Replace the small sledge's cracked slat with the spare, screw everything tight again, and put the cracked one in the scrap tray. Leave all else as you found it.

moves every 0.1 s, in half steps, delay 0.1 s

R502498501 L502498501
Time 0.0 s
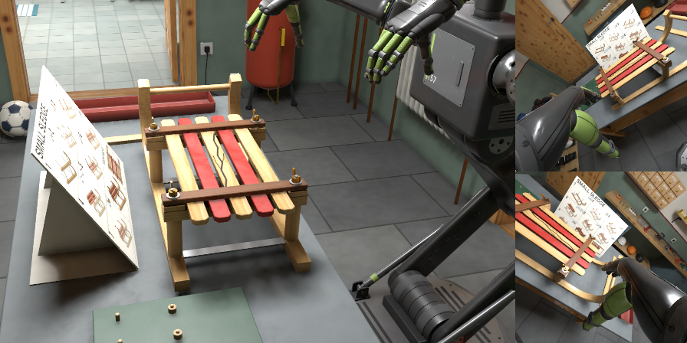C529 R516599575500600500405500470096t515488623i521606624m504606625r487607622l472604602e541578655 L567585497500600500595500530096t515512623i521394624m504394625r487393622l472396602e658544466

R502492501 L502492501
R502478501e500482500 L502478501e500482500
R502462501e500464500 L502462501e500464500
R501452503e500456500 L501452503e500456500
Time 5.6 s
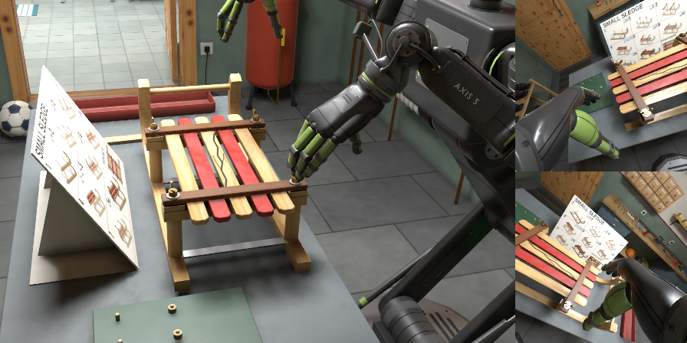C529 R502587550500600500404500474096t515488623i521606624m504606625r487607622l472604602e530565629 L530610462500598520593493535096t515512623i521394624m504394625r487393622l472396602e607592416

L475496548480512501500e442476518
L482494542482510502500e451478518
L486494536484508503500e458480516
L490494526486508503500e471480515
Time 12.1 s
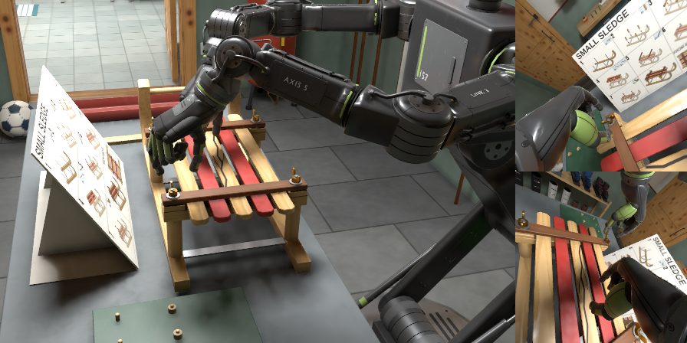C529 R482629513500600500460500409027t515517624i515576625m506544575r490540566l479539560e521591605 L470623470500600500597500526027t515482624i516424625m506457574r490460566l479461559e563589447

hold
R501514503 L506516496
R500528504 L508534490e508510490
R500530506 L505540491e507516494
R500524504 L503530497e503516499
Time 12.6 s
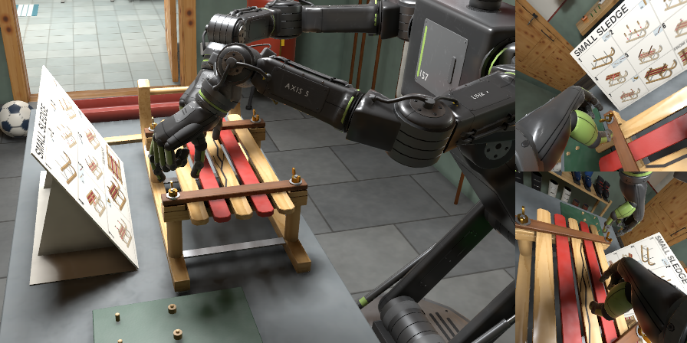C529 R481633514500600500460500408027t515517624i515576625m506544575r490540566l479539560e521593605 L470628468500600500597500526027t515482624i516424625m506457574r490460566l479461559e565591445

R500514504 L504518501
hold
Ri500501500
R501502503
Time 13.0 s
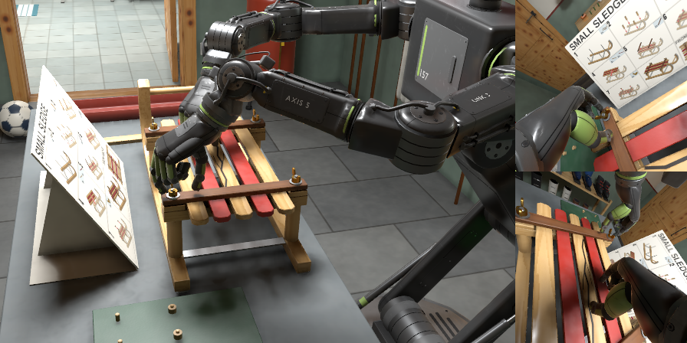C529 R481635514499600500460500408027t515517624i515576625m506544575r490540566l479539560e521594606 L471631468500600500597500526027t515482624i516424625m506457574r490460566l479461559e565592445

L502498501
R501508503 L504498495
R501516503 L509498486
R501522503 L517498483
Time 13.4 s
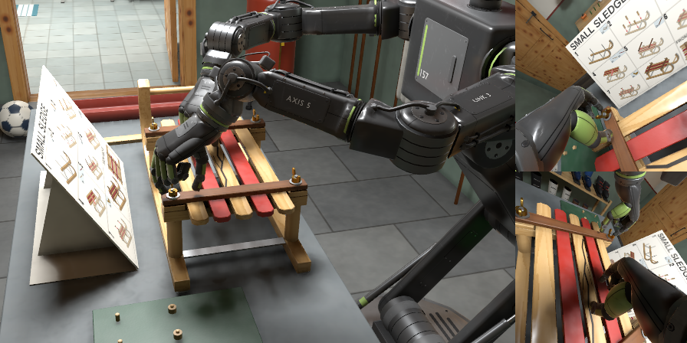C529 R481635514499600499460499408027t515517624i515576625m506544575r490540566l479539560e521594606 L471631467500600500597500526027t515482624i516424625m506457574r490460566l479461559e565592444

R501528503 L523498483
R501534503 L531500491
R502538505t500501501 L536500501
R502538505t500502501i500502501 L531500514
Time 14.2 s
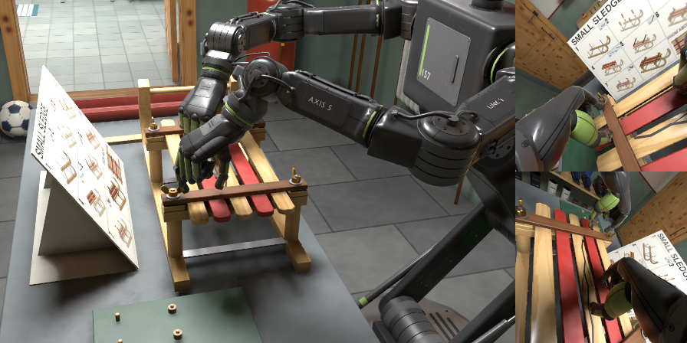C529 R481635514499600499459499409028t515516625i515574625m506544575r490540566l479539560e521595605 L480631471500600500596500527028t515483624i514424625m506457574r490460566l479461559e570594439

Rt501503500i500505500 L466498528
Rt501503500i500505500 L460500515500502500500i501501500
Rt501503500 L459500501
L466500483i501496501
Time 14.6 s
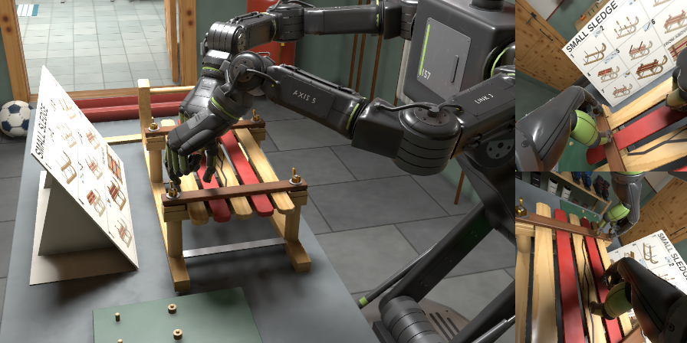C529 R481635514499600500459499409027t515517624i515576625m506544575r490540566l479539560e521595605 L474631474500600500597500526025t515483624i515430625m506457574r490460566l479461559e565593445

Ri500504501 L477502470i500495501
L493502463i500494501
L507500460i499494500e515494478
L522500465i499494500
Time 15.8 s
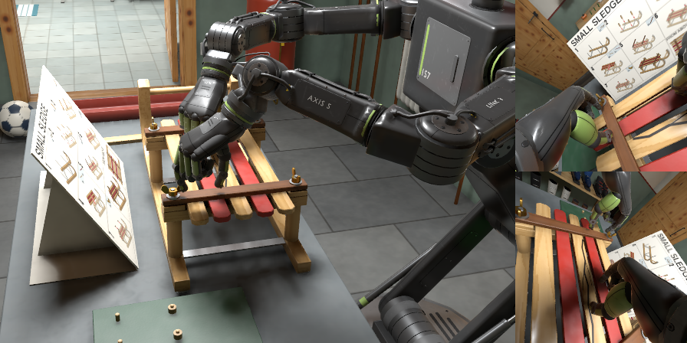C529 R481635514499600499460499409027t515517625i515575626m506544575r490540566l479539560e521595605 L480631471500600500596500526029t515483624i513422625m506457574r490460566l479461559e570594439

L464500523i502505500
Rt501504500i500507500 L460500510
L460502493i501498501
L468502477i500495501
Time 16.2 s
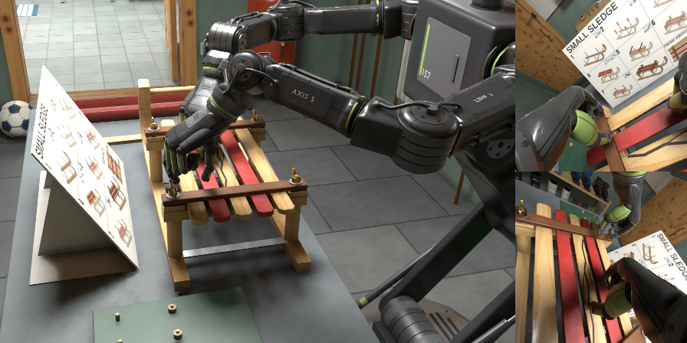C529 R481635514499600499460499409027t515518624i515576626m506544575r490540566l479539560e521595605 L473630474500600500597500526024t515483625i516430625m506457574r490460566l479461559e565593445

L481502465i500494501
L498500461i499493501
Rt501502500 L513500460i499493500
L527500468i498494500e526498465
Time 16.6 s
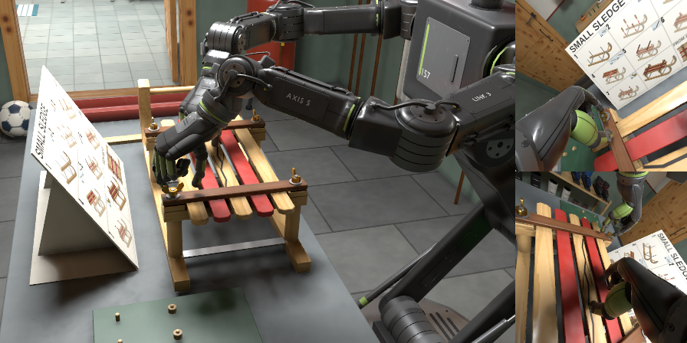C529 R481635514499600499460499409027t515518624i515577625m506544575r490540566l479539560e521595605 L471630468500600500597500525026t515482625i516426626m506457574r490460566l479461559e564593446

L536502477i498497500e529494462
L539502493e524502471
L535500509i499504500e521504478
L523500524i500506499
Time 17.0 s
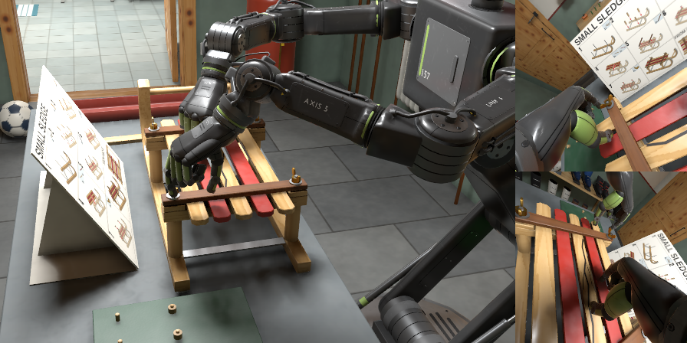C529 R481635514499600499460499409027t515517624i515576625m506544575r490540566l479539560e521595605 L478630465499600500597501526031t515482624i514417626m506457574r490460566l479461559e570593439

Ri499506501 L511500532i501507499
Rt501503501 L495500536i501507499
L480500535i502506500
L468500528i502505500
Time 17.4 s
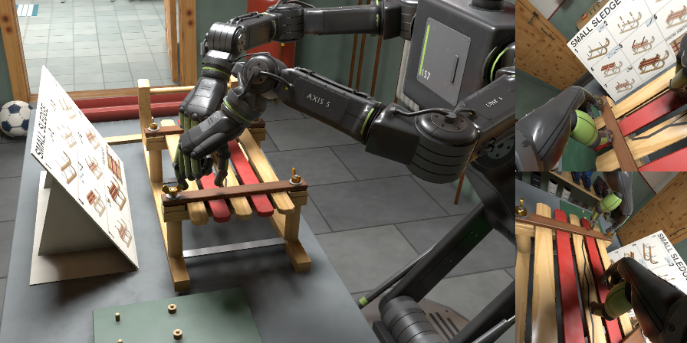C529 R481635514499600499460499409027t515517624i515575625m506544575r490540566l479539560e521595605 L479630472500600500596500526027t515483624i514424625m506457574r490460566l479461559e569593441

L461500517
L461502502
L462502488i500497501
L472502472i500495501
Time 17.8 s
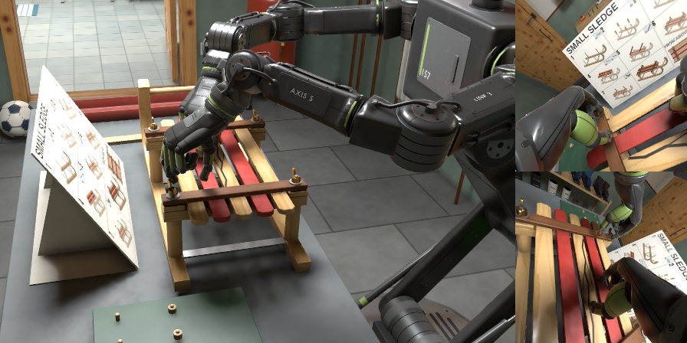C529 R481635514499600499460499409027t515518625i515576626m506544575r490540566l479539560e521595605 L472630473500600500597500526024t515483625i516430625m506457574r490460566l479461559e564593447

L486500463i499493501
L504500461i499493501
L518500464i499493500
L530502471
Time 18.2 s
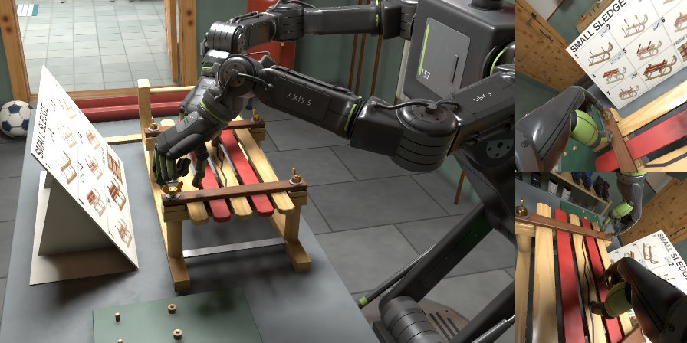C529 R481635514499600499460499408027t515518625i515576626m506544575r490540566l479539560e521595605 L471630468500600500597500525027t515482625i516424626m506457574r490460566l479461559e565593445

L539502483i498498500
L539502498i498502500e524496471
Rt501502500 L532500512i499505500
L520500527i500507500
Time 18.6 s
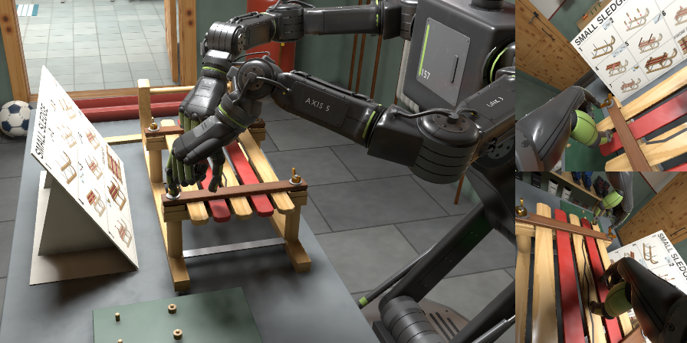C529 R481635514499600499460499408027t515517625i515576625m506544575r490540566l479539560e521595605 L480630466499600500597501526031t515483624i514417626m506457574r490460566l479461559e571593438

L505500536i501508500
Rt502502500i500507500 L490500539i501508500
L476500534i502507499
L465500525i502505499
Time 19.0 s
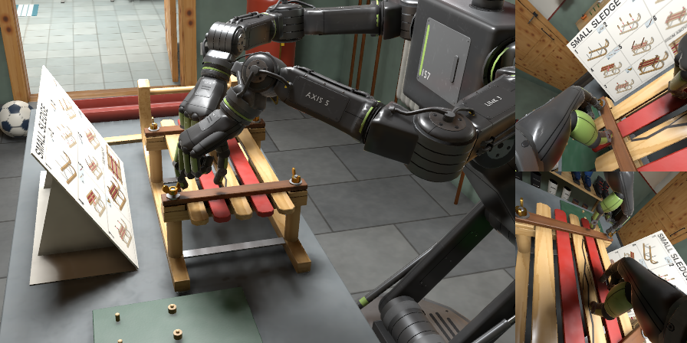C529 R481635514499600499460499409027t515517624i515576625m506544575r490540566l479539560e521595605 L479630473500600500596500526027t515483624i514426625m506457574r490460566l479461559e568593441

L459500512
L459502495
L467502481i500496501
Ri499506501 L480502469i500494501
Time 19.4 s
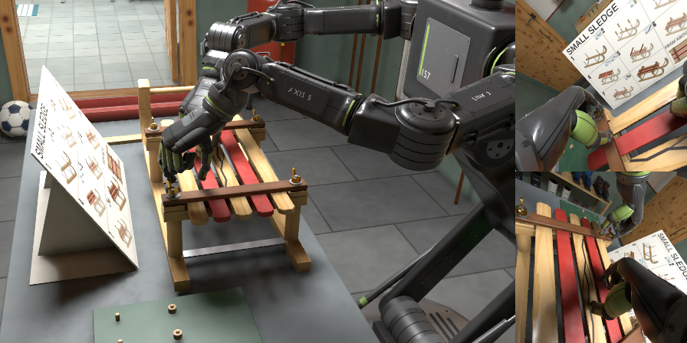C529 R481635514499600499460499409027t515518624i515577625m506544575r490540566l479539560e521595605 L472630473500600500597500526024t515483625i516431624m506457574r490460566l479461559e564593446

L493502463i500492501
Ri499505501 L509502460i499492501
L522500464i499493501
L534500472i498495501
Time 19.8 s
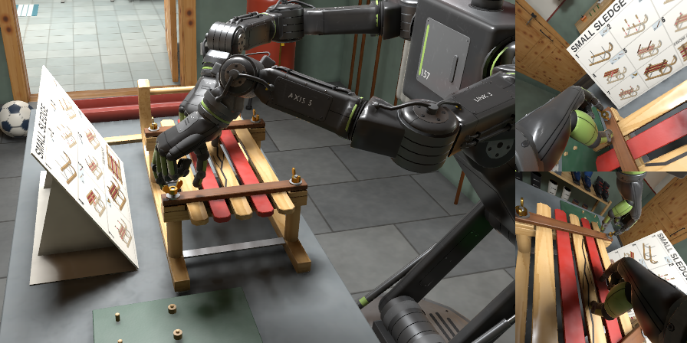C529 R481635514499600499460499408027t515518624i515576625m506544575r490540566l479539560e521595605 L472630467500600500597500525028t515482625i516423626m506457574r490460566l479461559e565593445

L539502487i498500500
Rt501501501 L537502503e523500474
L529500520i499506499e515494484
L514498531i500504500
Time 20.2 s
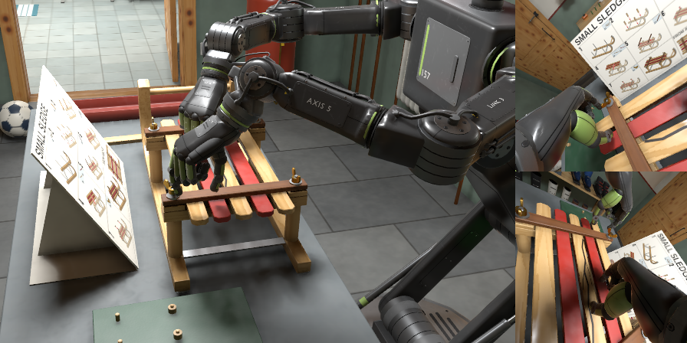C529 R481635514499600499460499408027t515517624i515576625m506544575r490540566l479539560e521595605 L480630466499600500597501526029t515482624i514421626m506457574r490460566l479461559e571593438

L500502534i501503500
L486502531
L478500524
Ri499507501 L478500513
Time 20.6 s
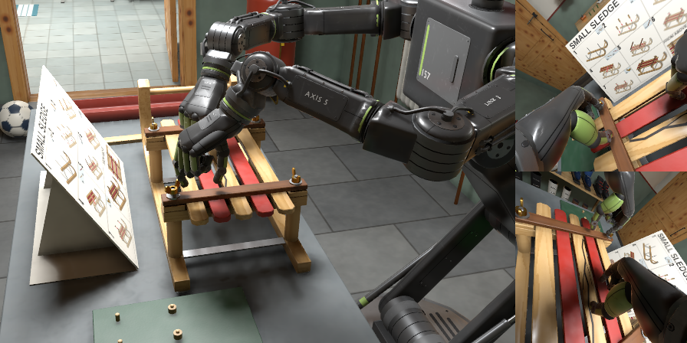C529 R481635514499600499460499408027t515517625i515576625m506544575r490540566l479539560e521595605 L479630473500600500597500526028t515483624i515424626m506457574r490460566l479461559e569593440

L483500506
L489500500
hold
hold
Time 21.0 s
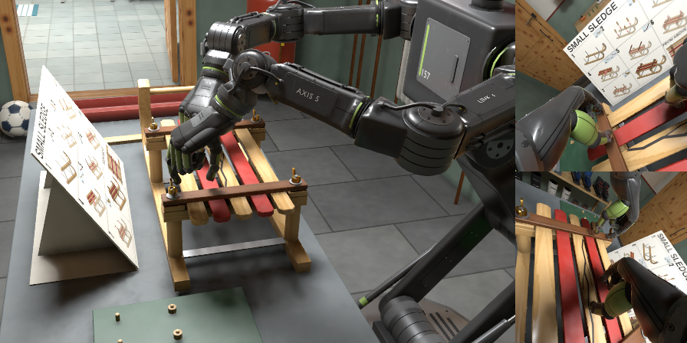C529 R481635514499600499460499408027t515518625i515576626m506544575r490540566l479539560e521595605 L476630474500600500597500526027t515483624i515424626m506457574r490460566l479461559e566593443

Rt502501500
Ri500507500
hold
L496502499
Ri499507500 L494504498
hold
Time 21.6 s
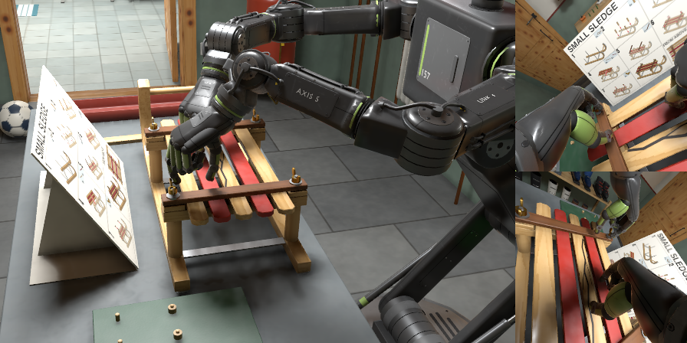C529 R481635514499600499460499408027t515518624i515576625m506544575r490540566l479539560e521595605 L476630474500600500597500526027t515483624i515424626m506457574r490460566l479461559e566593443

hold
hold
L499500497
L506498496
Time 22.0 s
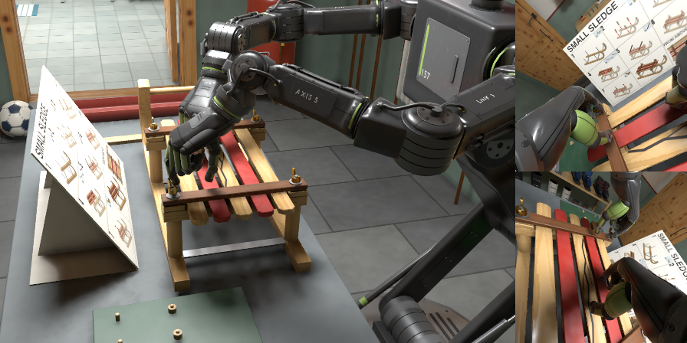C529 R481635514499600499460499408027t515518624i515576625m506544575r490540566l479539560e521595605 L476630474500600500597500526027t515483624i515424626m506457574r490460566l479461559e566593443

L513496494
L510492495
L503486497
Rt501501501 L499476497
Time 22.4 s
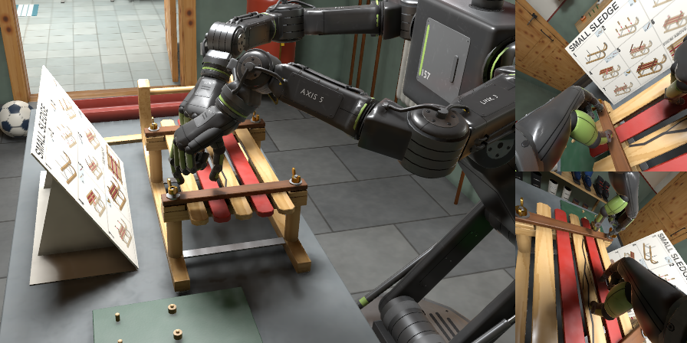C529 R481635514499600499460499408027t515518624i515576625m506544575r490540566l479539560e521595605 L478629473500600500597500526027t515483624i515424626m506457574r490460566l479461559e568593442

Ri499507501 L501470498
L510476502
Ri499506501 L522488504
Rt501500500 L542494507
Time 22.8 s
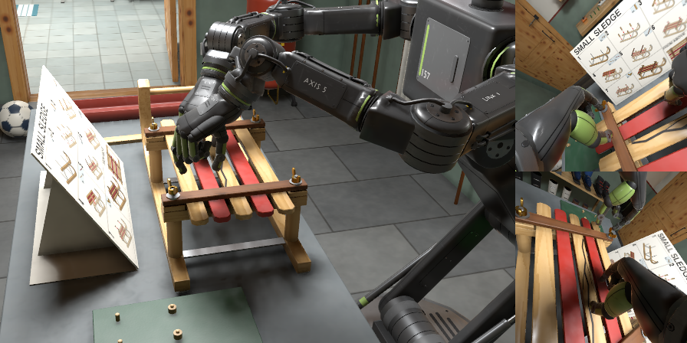C529 R481635514499600499460499408027t515518625i515576625m506544575r490540566l479539560e521595605 L480623473500600500597500526027t515483624i515424626m506457574r490460566l479461559e568590441

L560500512
L576502514e535500464
L586504516e540498462
L590504517e541502464
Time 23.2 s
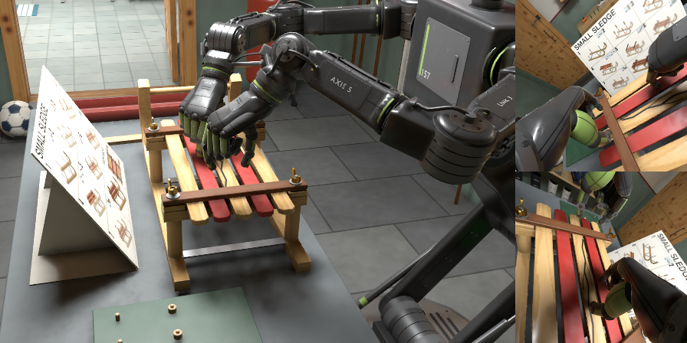C529 R481635514499600499460498408027t515517624i515576626m506544575r490540566l479539560e521595605 L494623476499600500597501526027t515483624i515424626m506457574r490460566l479461559e574591434

L589504519e537502469
L582502516
L576504514499500497500
L564502512
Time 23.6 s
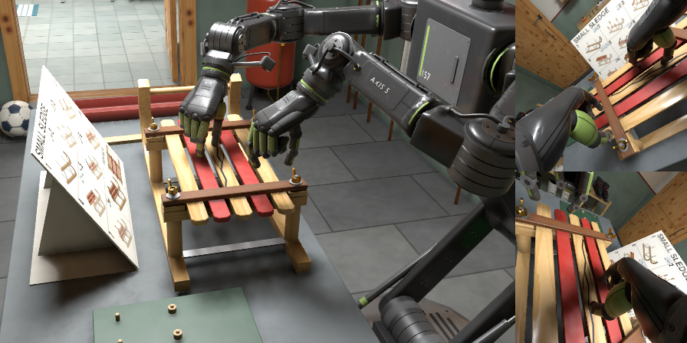C529 R481635514499600499460498408027t515517624i515576626m506544575r490540566l479539560e521595605 L516624480499600500597501526027t515483624i515424626m506457574r490460566l479461559e584591426

L553504512
Rt502501501i500507500 L540502509
L528502506
L514502503
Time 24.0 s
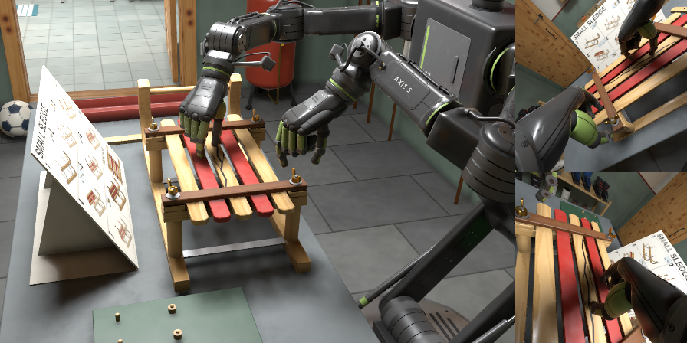C529 R481635514499600499460499409027t515518624i515577625m506544575r490540566l479539560e521595605 L525624482499600499597501526027t515483624i515424626m506457574r490460566l479461559e587592424

hold
Ri500505501
hold
Rt502500501
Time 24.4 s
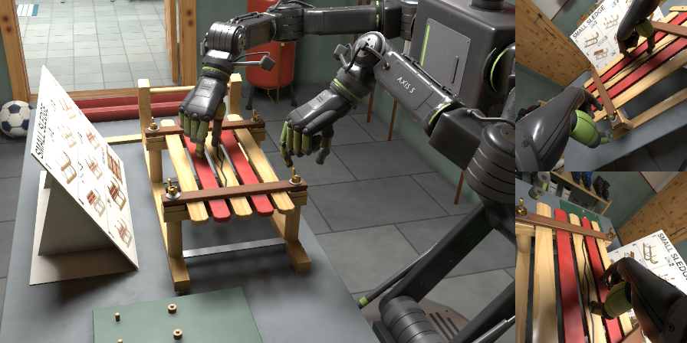C529 R481635514499600499460499409027t515518625i515577626m506544575r490540566l479539560e521595605 L526624483500600499597500526027t515483624i515424626m506457574r490460566l479461559e588592424

hold
Ri500505500
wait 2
R503540503501500498500
Ri500504501
hold
Rt502499500 L497500501
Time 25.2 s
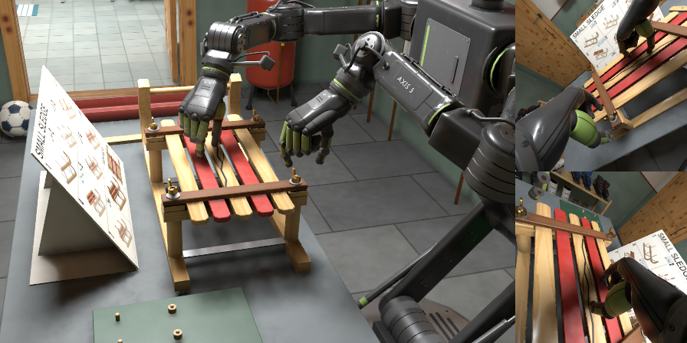C529 R481635514499600499459499409027t515518625i515577626m506544575r490540566l479539560e521595605 L526624483500600499597500526027t515483624i515424626m506457574r490460566l479461559e588592424

hold
Ri500504500 L497500501
Ri500504500
hold
Rt501500500
L497504503
